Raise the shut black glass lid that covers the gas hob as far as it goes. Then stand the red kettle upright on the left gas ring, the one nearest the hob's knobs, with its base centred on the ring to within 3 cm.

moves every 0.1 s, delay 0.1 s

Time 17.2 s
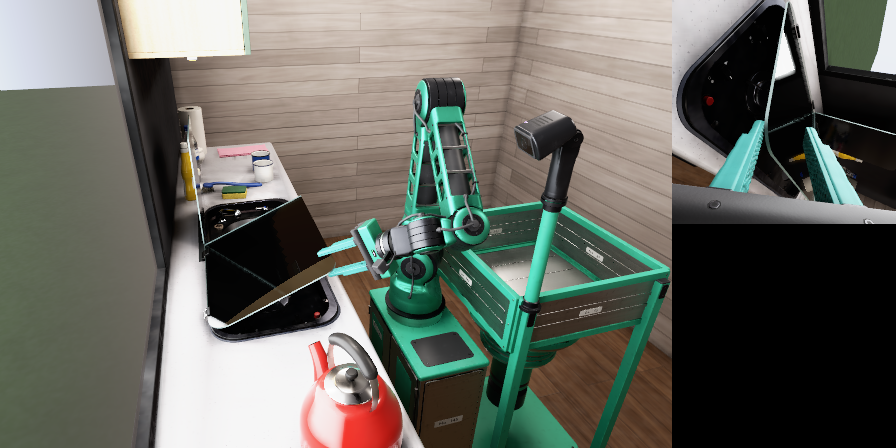C527 R495650489426551543456414525046e567558522

R500495504e518501495
Re522502495
R500495505e527502496
Re534503496
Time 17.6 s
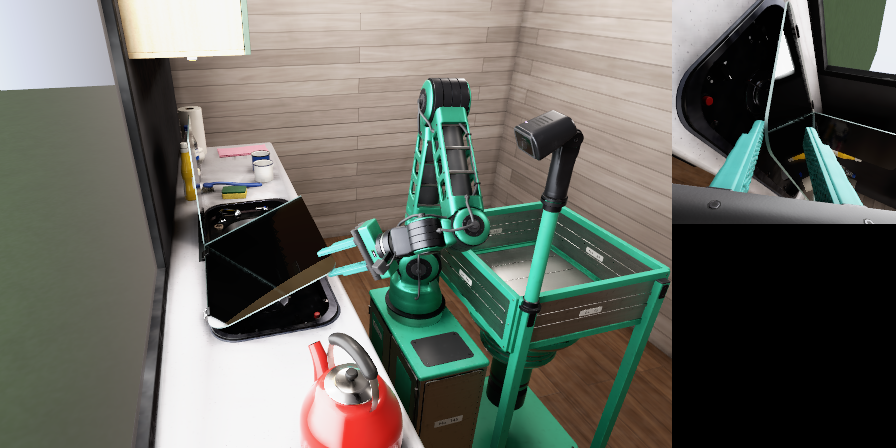C527 R495650489426551543456414525046e570558522

Re541505495
R501494504e540506493
R501495503e536507491
Re533508489
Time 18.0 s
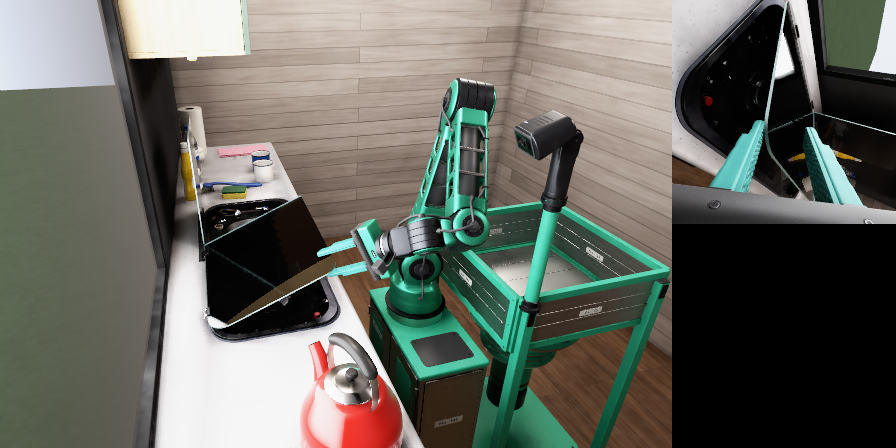C527 R495651489425551543456414525046e584560522

Re530509488
R501496502e528510486
Re527511484
Re526512482
